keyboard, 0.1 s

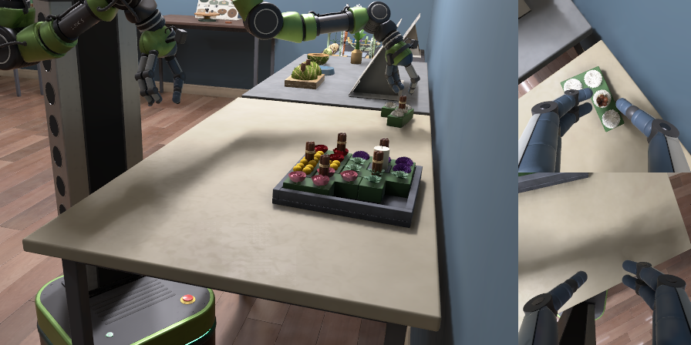R -195 259 1117, 15 94 -30, -56 -17 -81, 49, tips 0 -34 146, 12 33 147, -12 32 146. L 461 326 1610, 33 92 20, 52 0 -85, 33, tips 0 25 145, 12 -25 147, -12 -25 147. Base. Camera 435, 1 36 93, 100 -3 0

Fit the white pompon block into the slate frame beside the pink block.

L> f8 x20 thumb 0 -4 0 index 0 4 0 middle 0 4 0
